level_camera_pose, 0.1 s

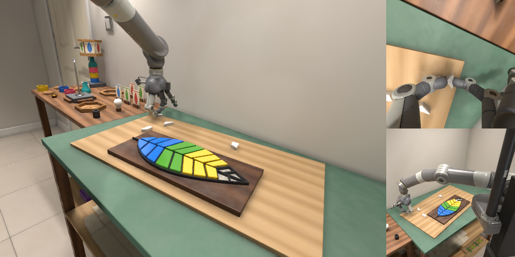R -145 313 882, 2 100 4, 37 -4 93, 9, tips 0 -19 158, 30 124 157, 0 14 160, -30 124 157. Base. Camera 339, 2 39 92, 100 -6 0
R464578470502600504537496593009t500500500i500500500m500500500r500500500 B500500500

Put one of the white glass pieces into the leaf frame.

R464578470502600504537496593000t500505496i500496504m500490495r500496504
